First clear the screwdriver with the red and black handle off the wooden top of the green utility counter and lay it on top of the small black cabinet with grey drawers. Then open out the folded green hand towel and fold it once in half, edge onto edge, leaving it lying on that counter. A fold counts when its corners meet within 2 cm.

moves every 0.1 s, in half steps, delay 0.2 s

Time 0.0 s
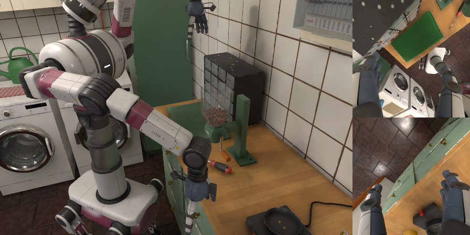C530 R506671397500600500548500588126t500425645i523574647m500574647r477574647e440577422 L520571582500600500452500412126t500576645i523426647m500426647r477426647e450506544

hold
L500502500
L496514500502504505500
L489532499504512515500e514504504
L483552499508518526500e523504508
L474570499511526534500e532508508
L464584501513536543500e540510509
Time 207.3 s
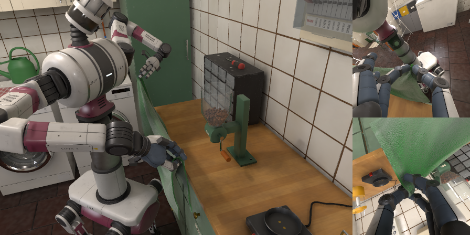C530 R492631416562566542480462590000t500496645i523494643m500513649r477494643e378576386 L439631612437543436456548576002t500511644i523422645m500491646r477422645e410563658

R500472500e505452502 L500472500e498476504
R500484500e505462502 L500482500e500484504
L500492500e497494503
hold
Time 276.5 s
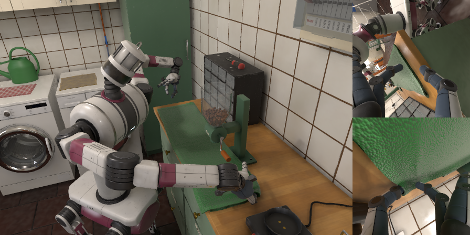C530 R558685431549573547476459588018t500480645i523600631m500516646r477600632e451629402 L479679645478564427550572549035t500527645i523398629m500475647r477397629e426622648

R501502498t500504500m500495500
R502502496t500504500m500495500
Rt500504500m500495500
R501502498t500504500m500495500
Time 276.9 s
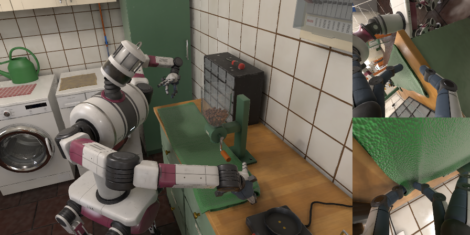C530 R558685430549573547476459588007t500485645i523600631m500510647r477600632e451629401 L479679645478564427550572549035t500527645i523398629m500475647r477397629e426622648

Rt500504500m500495500
Rt500505500m500494500
Rm500493499
Rt500502499m500495499
Rt500508496i500501499m500488494r500502498
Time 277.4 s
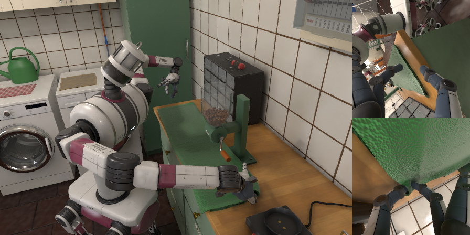C530 R558686430549573547476459588002t500487646i523600631m500507648r477600632e451630402 L479679645478564427550572549035t500527645i523398629m500475647r477397629e426622648

Rt500514494i500498501m500480490r500498501
Rt500518492i500495504m500475486r500495504
Ri500494505r500494505
Ri500495504r500495503
Ri500496502r500497502
R506498501i500497502r500498502
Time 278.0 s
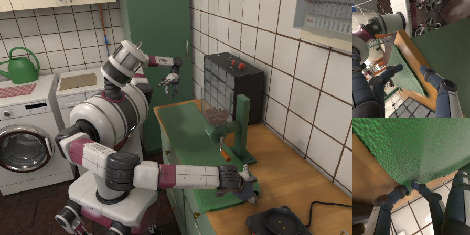C530 R558686430549573547476459588001t500487646i523593637m500506648r477593637e451630402 L479679645478564427550572549035t500527645i523398629m500475647r477397629e426622648

R513494501i500498501r500494503
R518494504i500495503r500496502
R518496504r500499501
R520500505
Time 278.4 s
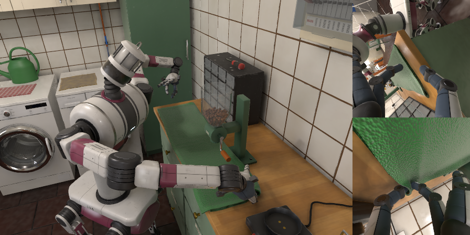C530 R559685430549573547476459588001t500487646i523590639m500506648r477590639e452630403 L479679645478564427550572549035t500527645i523398629m500475647r477397629e426622648

R520500505i500497502
R520500505i500497501
R518498504i500498501
R517500506
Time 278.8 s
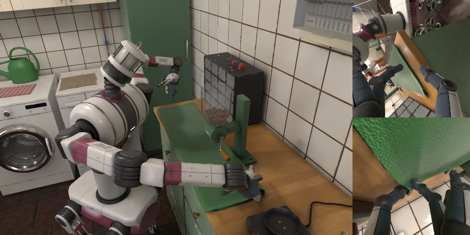C530 R564685431549573547476459588001t500487646i523584643m500506648r477587642e457632408 L479679645478565427550572549035t500527645i523398629m500475647r477397629e426622648

R516500503i500497501
Ri500498501
Ri500498501
R500500500i500497501
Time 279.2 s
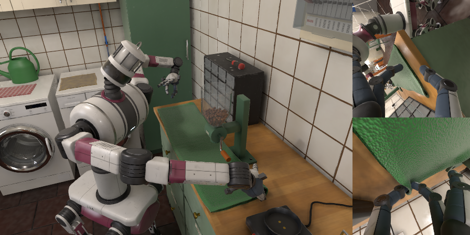C530 R567685432549573547476459588001t500487646i523581644m500506648r477587641e460634412 L479679645478564427550572549035t500527645i523398629m500475647r477397629e426622648

Ri500498501
hold
R504502502i500499500
R506502501
R508504502
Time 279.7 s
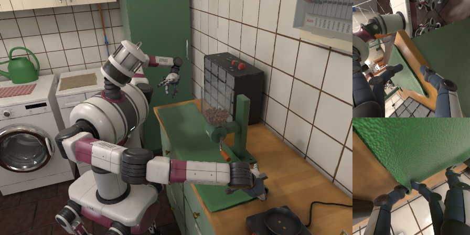C530 R567685432549573547476459588001t500487646i523579645m500506648r477587641e460634412 L479679645478564427550572549035t500527645i523398629m500475647r477397629e426622648

R509502500m500476487
Rt500511495i500507497m500485491r500504497
R502502501t500499498i500514492m500502497r500511492
Rt500491499i500521487m500513499
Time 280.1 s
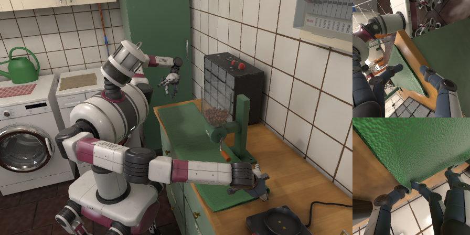C530 R569685432549573547476459588001t500487646i523579645m500506648r477587641e461635414 L479679645478564427550572549035t500527645i523398629m500475647r477397629e426622648

Rt500489500m500515500
Rt500489500i500511492m500514500
Rt500494500i500507495m500507500r500504496
Rt500495500m500502500r500504496
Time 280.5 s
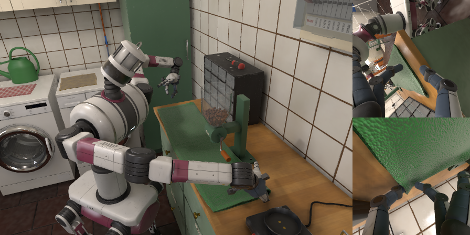C530 R569685432549573547476459588022t500480645i523599633m500519647r477597634e461635414 L479679645478564427550572549035t500527645i523398629m500475647r477397629e426622648

hold
Rm500499500
Rt500497501
Rr500504497
Rt500497502
hold
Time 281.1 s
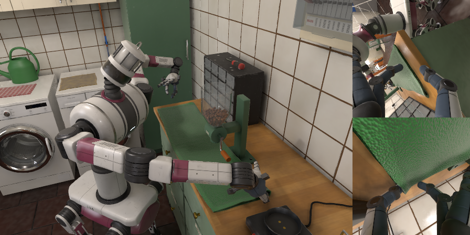C530 R569685432549573547476459588026t500478644i523602629m500521646r477597634e461635414 L479679645478564427550572549035t500527645i523398629m500475647r477397629e426622648

R501500498r500504496
R502500495
R505500489t500496501r500504497
R507500484
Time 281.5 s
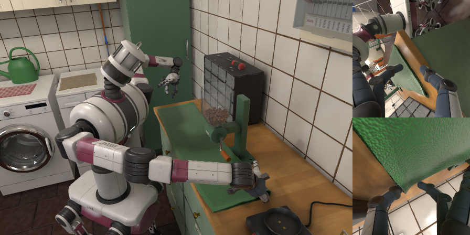C530 R569685432549573547476459588026t500477645i523602629m500521646r477599632e462635415 L479679645478564427550572549035t500527645i523398629m500475647r477397629e426622648

R506498483
R505490485r500501499
R502480486
R498472490t500499500
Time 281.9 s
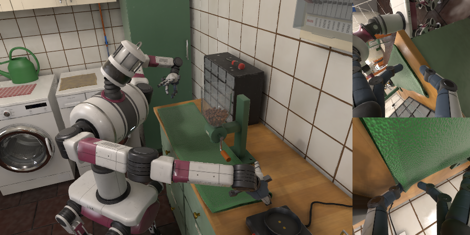C530 R570684428549573547476459588027t500476645i523602629m500521646r477603629e464637418 L479679645478564427550572549035t500527645i523398629m500475647r477397629e426622648

R496470494t500502499
R497482497
hold
R500500500
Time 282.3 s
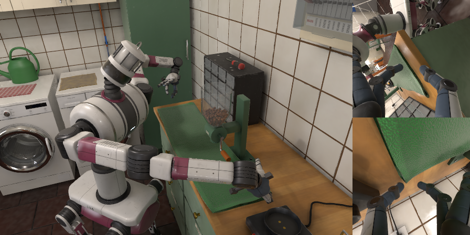C530 R569679427549573547476459588028t500476645i523602629m500521646r477602629e463634418 L479679645478564427550572549035t500527645i523398629m500475647r477397629e426622648

Rt500501500
R496498498
R484494491
R468490483
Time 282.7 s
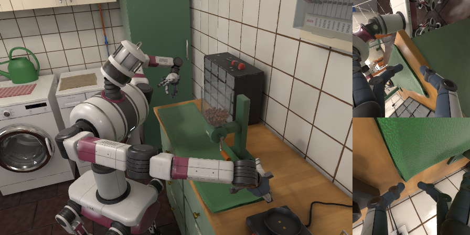C530 R569679427549573547476459588027t500477645i523602629m500521646r477602629e463634417 L479679645478564427550572549035t500527645i523398629m500475647r477397629e426622648

R451486478501502498500
R438488476
R427492473503500497500e420478420
R418498471506500496500e412488422
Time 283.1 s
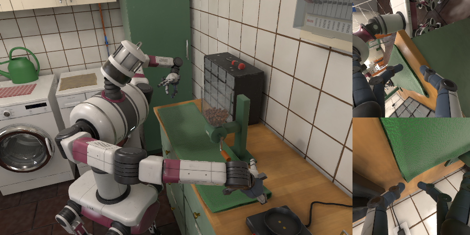C530 R560677422551573547477460588026t500477645i523602629m500521646r477602629e452627403 L479679645478564427550572548035t500527645i523398629m500475647r477397629e426622648

R416502468506502496500e411492431
R419506465
R432512462503500499500
R446516455
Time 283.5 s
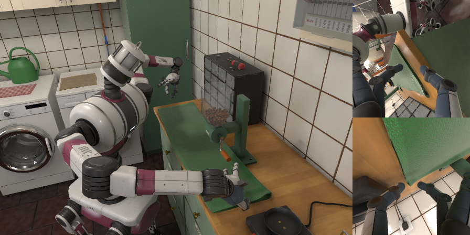C530 R543677416553570548477458588026t500477645i523602629m500521646r477602629e433625388 L479679646478564427550572548035t500527645i523398629m500475647r477397629e426622648

R457520450502500501500
R466522449502500501500
R476520456
R483516466
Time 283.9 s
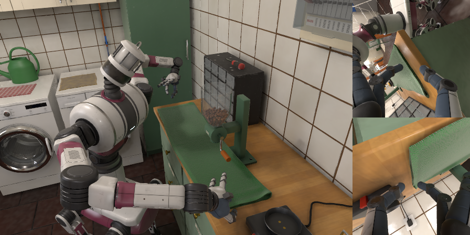C530 R533680406554569549477457587026t500477645i523602629m500521646r477602629e423628383 L479679645478564427550572548035t500527645i523398629m500475647r477397629e426622648

R491508481
hold
hold
hold
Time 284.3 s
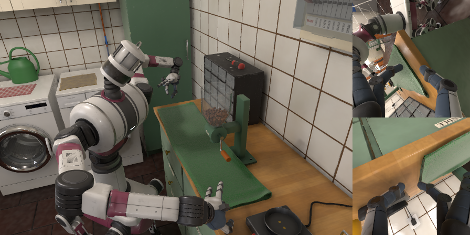C530 R530682401554569549477456587026t500477645i523602629m500521646r477602629e421629382 L479679645478564427550572549035t500527645i523398629m500475647r477397629e426622648

hold
R490482498t500496500m500505500 L499482502t500504500m500496500
R480464495t500487500m500513500 L498464505t500513500m500487500
R467446491497498501500t500483500m500517500 L495452511t500517500m500483500
R457440489495498502500 L492446514
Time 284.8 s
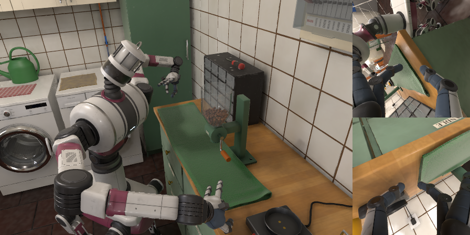C530 R529679401554569549477456587034t500474645i523602629m500525647r477602629e419627381 L479675646478565427550572549042t500531645i523398629m500471647r477397629e426621647

R446442488492498503500t500491500 L490444517e504464491
R437446489488496503500 L485444518e515438482
R432450489484496506500 L482446520e527420475
R432452489483496508500 L481450522e538414469
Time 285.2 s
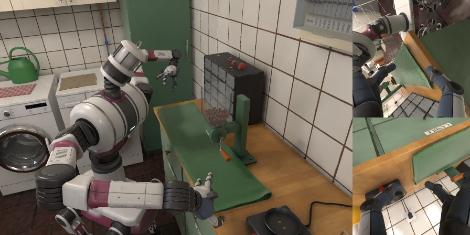C530 R517667398552572545476462589060t500461645i523602629m500538646r477602629e408620379 L477664649479565427550572549068t500544645i523398629m500458647r477397629e427612645

R432454491483496508500 L485458519e540424470
R436456491484496506500 L487468514e538442475
R449466492487496505500 L492484507e525468485
R463476494489496504500 L498496504
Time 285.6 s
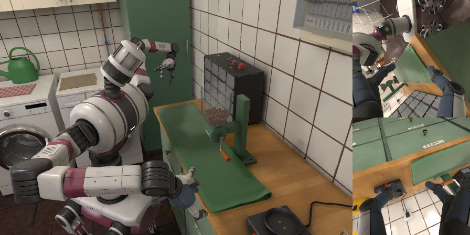C530 R505658396548579538475470592061t500460645i523602629m500538646r477602629e399615379 L474655653479565427550572549069t500544645i523398629m500457647r477397629e433600640

R481488498
R494494499 L500500500
hold
hold
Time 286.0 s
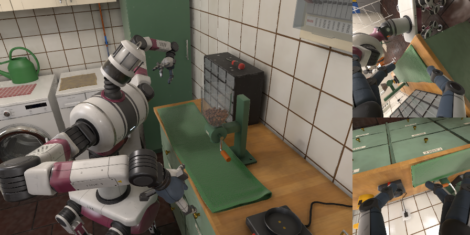C530 R498654395546582534474476593061t500460645i523602629m500538646r477602629e392613379 L473654654478564427550572549069t500544645i523398629m500457647r477397629e436595638

hold
hold
hold
hold
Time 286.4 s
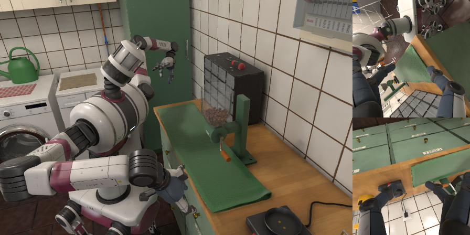C530 R498654395546582534474476593061t500460645i523602629m500538646r477602629e392613379 L473654654478564427550572549069t500544645i523398629m500457647r477397629e436596638

hold
hold
hold
hold
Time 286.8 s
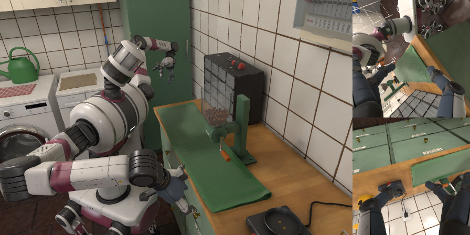C530 R498654395546582534474476593061t500460645i523602629m500538646r477602629e392613379 L473654654478564427550572549069t500544645i523398629m500457647r477397629e436596638

done
